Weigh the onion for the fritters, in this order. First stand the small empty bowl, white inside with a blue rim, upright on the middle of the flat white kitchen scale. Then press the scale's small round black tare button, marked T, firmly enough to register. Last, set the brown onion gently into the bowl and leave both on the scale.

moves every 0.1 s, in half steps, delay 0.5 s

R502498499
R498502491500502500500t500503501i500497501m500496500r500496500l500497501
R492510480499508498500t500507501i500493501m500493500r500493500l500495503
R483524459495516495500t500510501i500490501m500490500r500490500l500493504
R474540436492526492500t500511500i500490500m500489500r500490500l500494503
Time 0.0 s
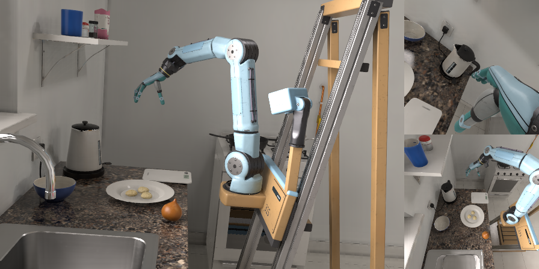C512 R446564717500600500400500496096t515488623i521606624m504606625r487607622l472604602e538501653

R465552420490534489500t500510500i500490500m500489500r500489500l501494503
R460556408488540489500t500511500i500490500m500489500r500489500l501494503
R458558406486544489500t500511500i500489500m500489500r500489500l500492503
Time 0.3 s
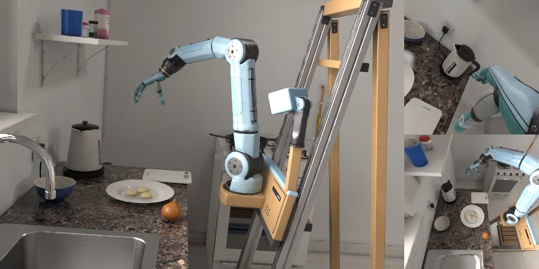C512 R446564717500600500400500496096t515488623i521605624m504606625r487606622l472603603e538501652

R456556407486546489500t500511500i500489500m500489500r500489500l500491502
R455554411486546490500t500511500i500489500m500489500r500489500l500491500
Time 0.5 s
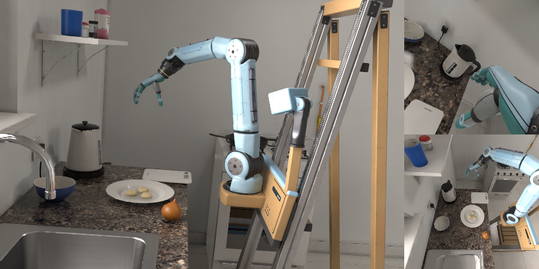C512 R445566715501600499400501500089t515495624i521598626m504599625r487600622l472600605e538501652

R454552415483546492500t500510500i500489500m500489500r500489500l500492499
R453548419483546494500t500509500i500495500m500495500r500495500
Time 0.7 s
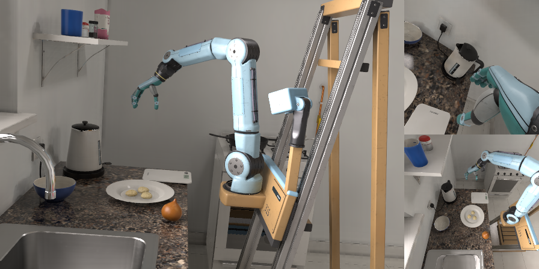C512 R442570708504600495401505509076t515501624i521592625m504592625r488593622l472596607e539501650

R450546423483546494500t500502500i500495500m500495500r500495500l499495499
R448542424483546494500t500503500l500496500
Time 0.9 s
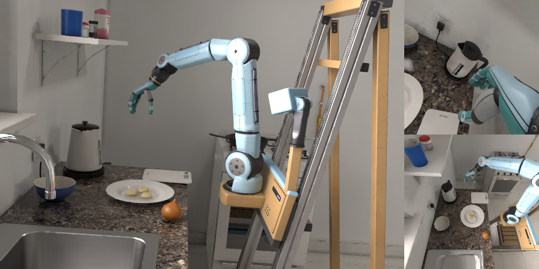C512 R439575701507599491403509521062t515508624i521585626m504585625r488586622l473590609e538501648

R446540426482546496500m500498500l500495500
R445536429482548496500t501510498i500494499m500497499
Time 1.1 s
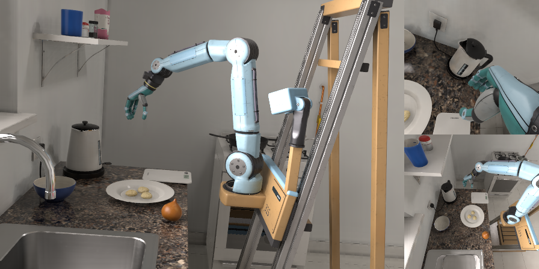C512 R435580693509599486407513534049t515515624i521578626m504579625r488579622l473584611e537501648

R440534432482548498500t500501500i500500499m500499500
R437530436482548500500i500501500
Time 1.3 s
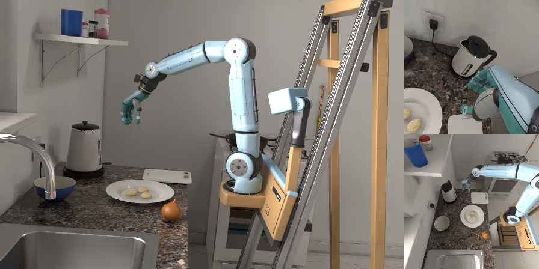C512 R431585686508598480412517545037t515520624i521572626m504573625r488573622l473579609e535501647

R432526441482548500500
R427520446481548502500m500501500
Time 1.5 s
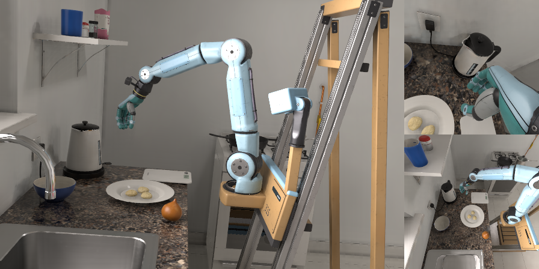C512 R427588679507596474419521555035t515521624i521571626m504571625r488571622l472576609e531502647

R421516451481546502500
R416512454483546504500
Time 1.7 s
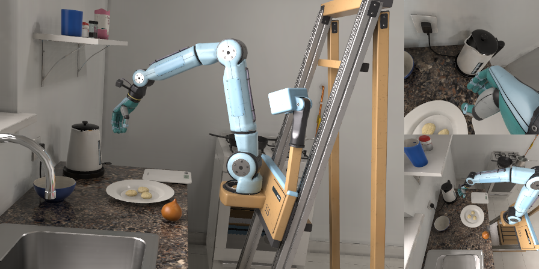C512 R422592673505595468428525564030t515524624i521569625m504570625r488570622l472573609e527503647

R414510455483546504500
R414516455482548506500
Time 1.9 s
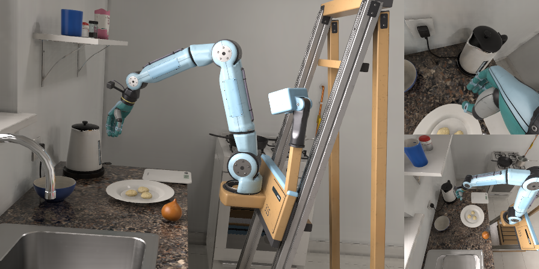C512 R416594667500593463437529572029t515525624i521569625m504569625r488570622l472573609e522504646

R414524453484548507500
R421540453484548507500
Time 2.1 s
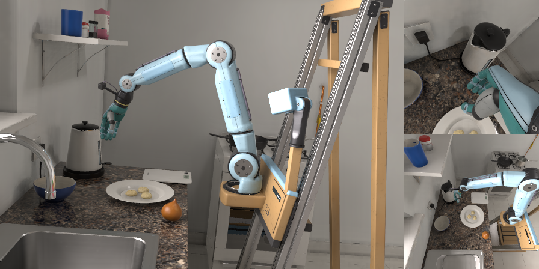C512 R410596663495591458448533579031t515524624i521570625m504570625r488570622l472573609e517505645

R428556448484546508500
R446570450486544509500
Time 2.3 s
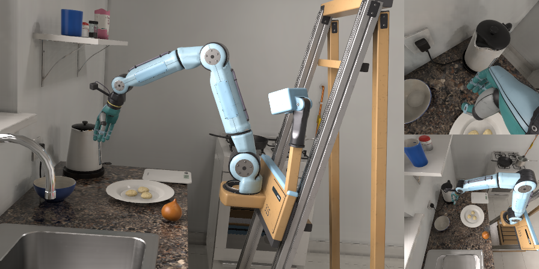C512 R402598659488588455458537583032t515524624i521570625m504570625r488570622l472573609e511508644

R465576455488540507500
R484570465490532506500
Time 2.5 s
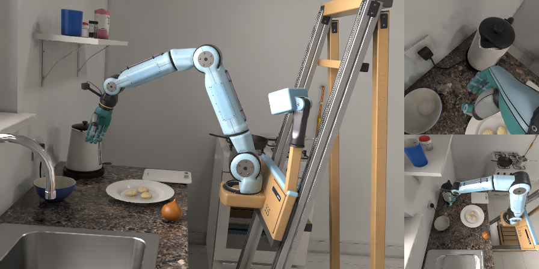C512 R395599655481586452469541586032t515524624i521570625m504570625r488570622l472573609e505510642

R495556476494524507500
R501536486497514505500
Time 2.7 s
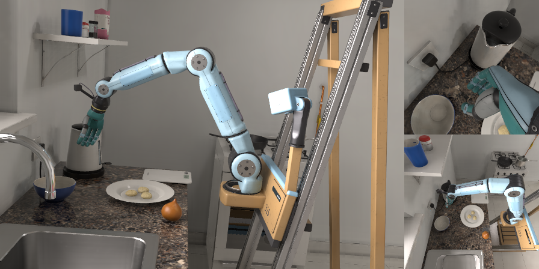C512 R387602651473583452481545587032t515524624i521570625m504570625r488570622l472573609e498513640

hold
R503504497
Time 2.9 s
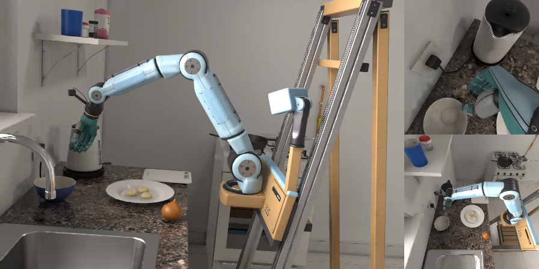C512 R381607647465580452491548587032t515524624i521570625m504570625r488570622l472573609e493517637

hold
hold
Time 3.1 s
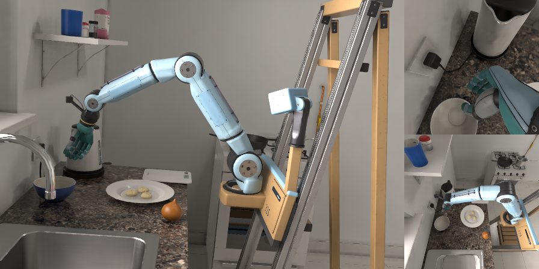C512 R379614643458578454500551586032t515524624i521570625m504570625r488570622l472573609e489519633

hold
hold
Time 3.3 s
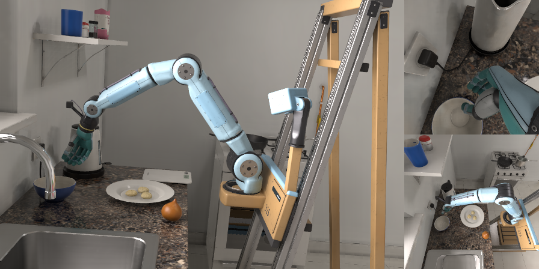C512 R379618642454577455503552585032t515524624i521570625m504570625r488570622l472573609e488520631

hold
hold
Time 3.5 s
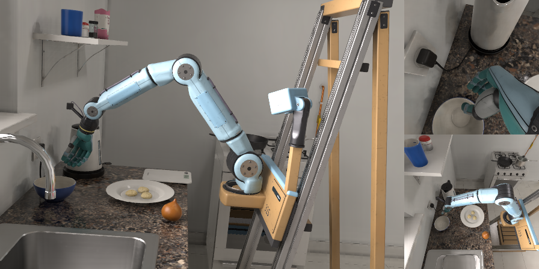C512 R379618642454576455504552585032t515524624i521570625m504570625r488570622l472573609e488521631

R504496501
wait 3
R501510494t500502500i500498500m500498500r500498500l500498500
R500528490t500503500m500499500l500497500
R498556481t501510498i500495499m500498499r500498500
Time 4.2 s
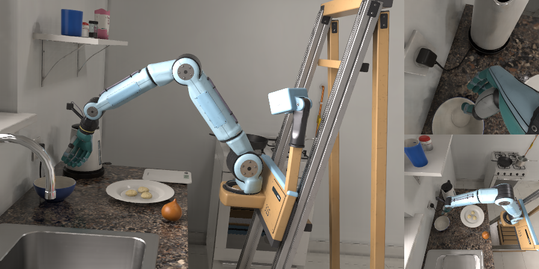C512 R379618642454577455504552585032t515524624i521570625m504570625r488570622l472573609e488521631

R498574475t500501500i500499500m499500500
R499580471t500505499i500497500m500498500
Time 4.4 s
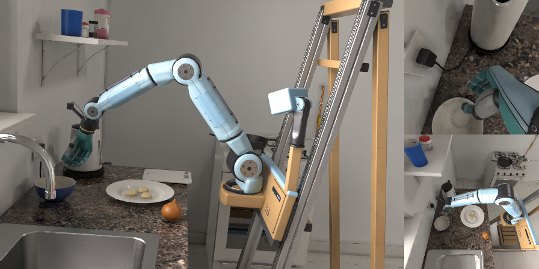C512 R379618642454577455504552585032t515524624i521570625m504570625r488570622l472573609e488520631

R501576471t499496501i500501501m500499501e466530486
R501560478i500501500e472526489
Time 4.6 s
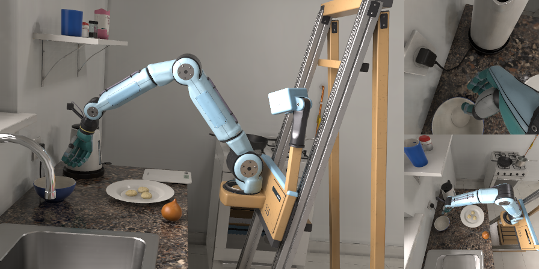C512 R379619641454577455504552585030t515524624i521569625m504569625r488569622l472572609e488521631

R502544484t500499501i500499500m500499500r500498500l500498500
R500526490t500504500i500494500m500495500r500495500l500495500
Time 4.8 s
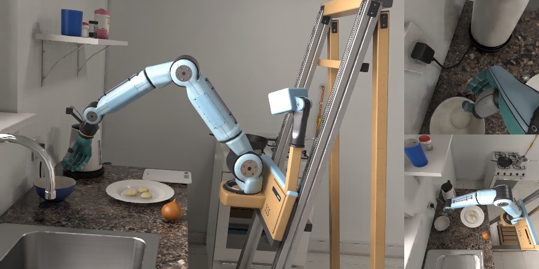C512 R378624640454577455504552585023t516529624i521566625m504568625r488568622l472570609e486522630

R501514494t500505500i500495500m500494500r500495500l500495500
Rt500505500i500494500m500495500r500495500l500495500
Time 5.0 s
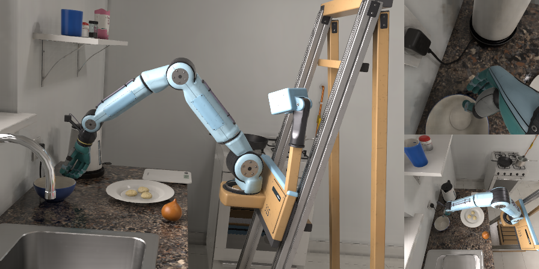C512 R378633637454577455504552585022t515530624i521566625m504568625r488568622l472570609e482526627

R502500499t500504500i500494500m500494500r500495500l500495500
Rt500504500m500494500r500495500l500495500
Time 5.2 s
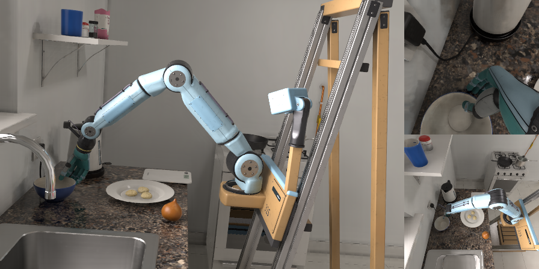C512 R378637636454577455504552585025t515527624i521567625m504567626r488568622l472570609e481527627

Rt500504500i500496500m500494500r500495500l500495500
Rt500505500i500499499m500494500r500495500l500495500
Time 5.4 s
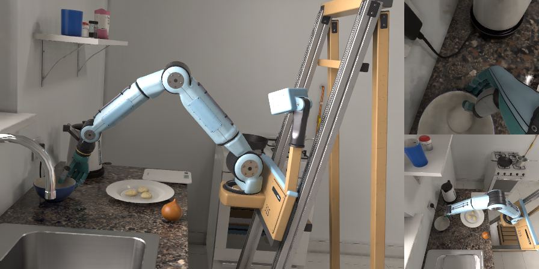C512 R378639635454577455504552585020t515530624i521563626m504565626r488565622l472567609e479528627

Rt500505500m500494500r500495500l500495500
Rt500505500m500499500r500494500l501495500
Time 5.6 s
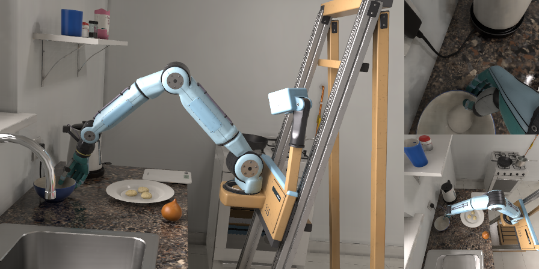C512 R378640635454577455504552585012t515533624i521560626m504561626r488561622l472563609e479529626

Rt500506498i500495499m500497498r500494500l501495500
Rt502519492i499488496m501493496
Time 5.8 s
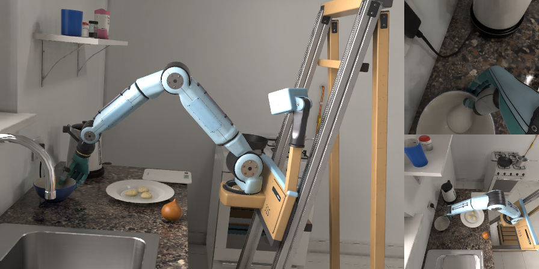C512 R378640635454577455504552585008t515535624i521558626m504557626r488559622l472561609e479529626

Rt504530484i499481492m501489494
Rt505534482i499481492m501488494r501495497l500499500
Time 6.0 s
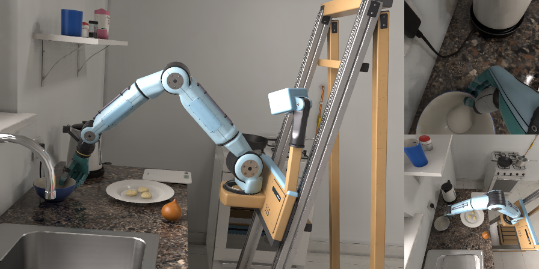C512 R378640635454577455504552585004t515537625i521558626m504555626r488556622l472558609e479529626

Ri498481492r501493497l500499500
R502490500t503532483r501494497
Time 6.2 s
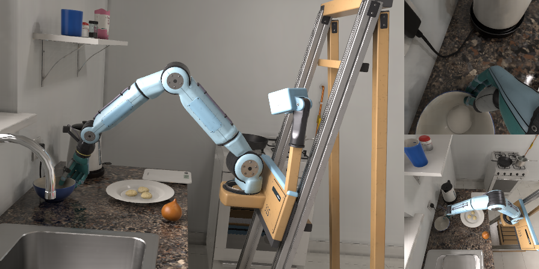C512 R378640634454577455504552585004t515538625i521558625m504555627r488552622l472555609e479529626

R502478500
R503458503i493482491
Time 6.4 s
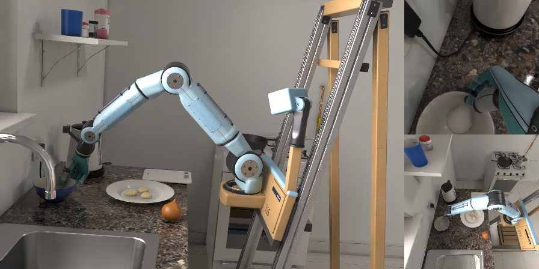C512 R378640634454577455504552585000t515540624i521556625m504554626r487550622l473552609e479529626

R507434506500498500500
R520418519498496500500
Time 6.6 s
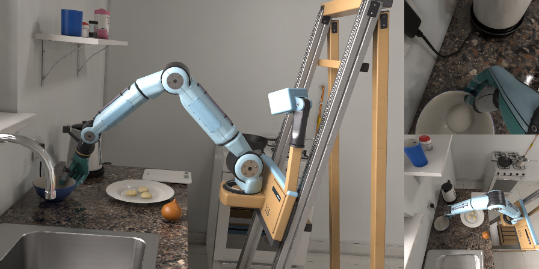C512 R378640634454577455504552585000t517541624i526555625m504554625r488550622l473552609e479529626

R540410540498492500500
R563422564498490500500
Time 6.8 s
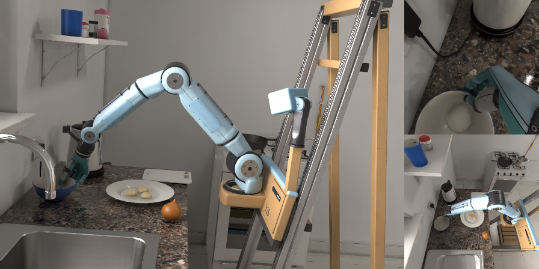C512 R378639634454577455504552585000t518540624i526555625m504553625r487549622l473551609e479529626

R581444583498488500500i491483492m501488494r502492496
R593468594498488500500
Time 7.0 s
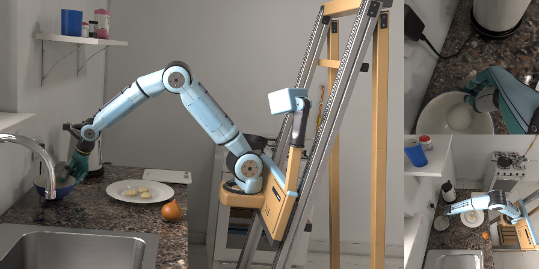C512 R378635635454577456504552586000t517540624i529553625m504554626r487550622l473551609e481527626

R596484599498488501500
R597492601500486502500
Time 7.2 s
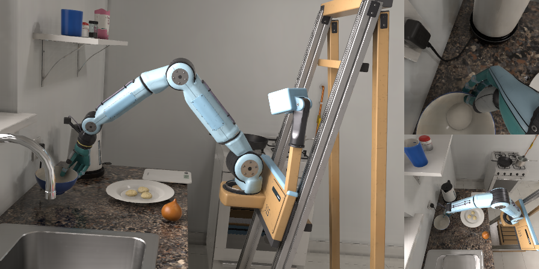C512 R379629636455577455503552586000t517540624i528553624m504554626r487550622l473551609e483525627

R598494599500486500500
R598496599498486500500
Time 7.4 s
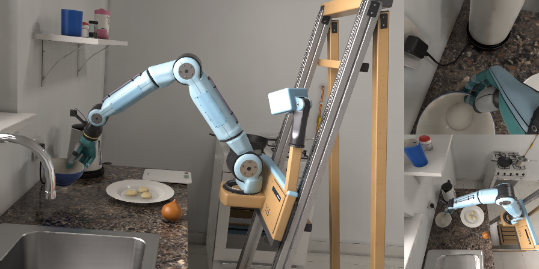C512 R385623642456577454500552586000t517540624i528553624m504554626r487550622l473551609e489520631

R598496599498486500500
R597496601498484500500
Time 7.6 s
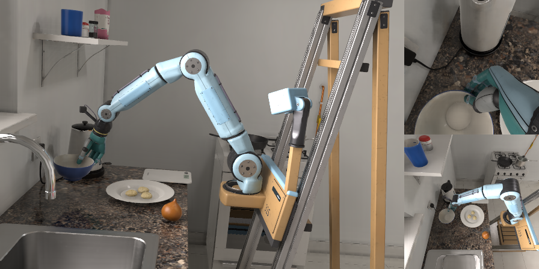C512 R392621650458577452497552585000t516541623i524554625m503553625r488549622l473551609e495516637

R597496601498484500500
R598496599498484500500
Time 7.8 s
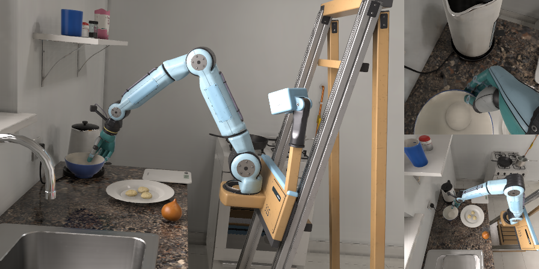C512 R400621658459577450494552585000t516541623i524554625m503553625r488549622l473551609e500512642

R598496599498486500500t503531483i496481490m502488493r501494497
R598496597500486500500
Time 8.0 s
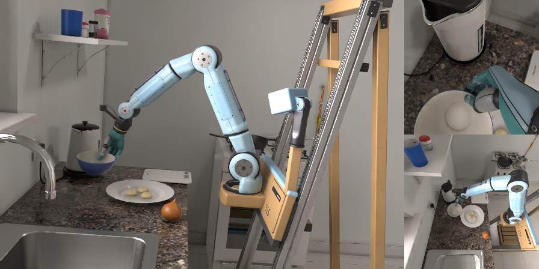C512 R408621666462577449490552585000t516541623i524554625m503553625r488549622l473551609e506510647

R598496599500486500500
R600496598500484500500i500482492m501488494e551496547
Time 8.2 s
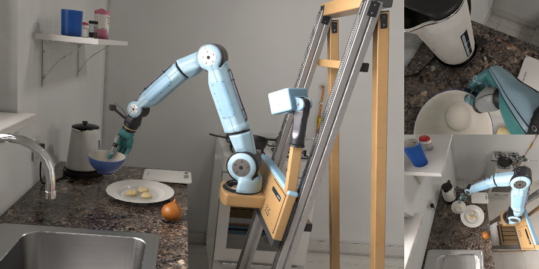C512 R416621675464577447487552584000t516541623i524554625m503553625r488549622l473551609e511508652

R598496599498486500500e547500546
R598498597498486500500t503530484i502483493r500497498
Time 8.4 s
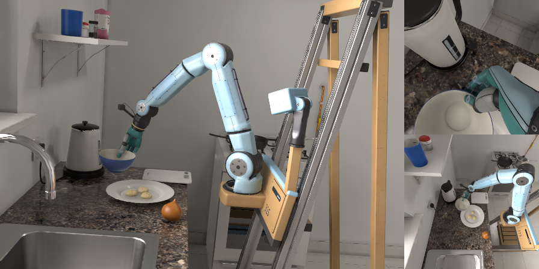C512 R425621683466576445483552583000t516541623i524554625m503553625r488549621l473551609e516507657

R596502597498486500500
R593510592500488500500
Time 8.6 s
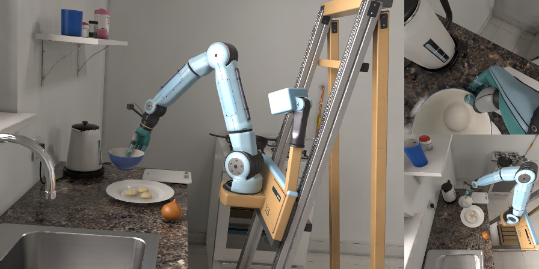C512 R433621691469577444480552583000t516542623i520555625m504553625r488547621l473551609e520506660

R584520581498490500500t501530484i501482492r501498499
R567534563498492500500
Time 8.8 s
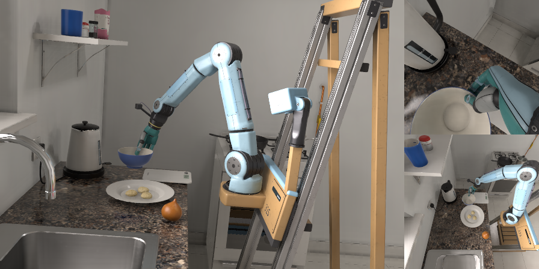C512 R441621700471577443476552582000t516542623i516555624m504553625r488547620l473551609e524506664

R547544544i499481491
R529546525
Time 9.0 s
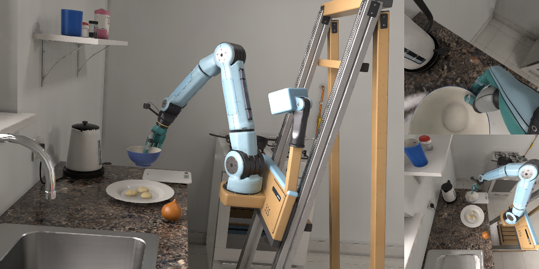C512 R449621708474577442473552581000t517542623i518555625m505553625r488546620l473551609e528506668

R516540512
R507528504i502483492r500498499
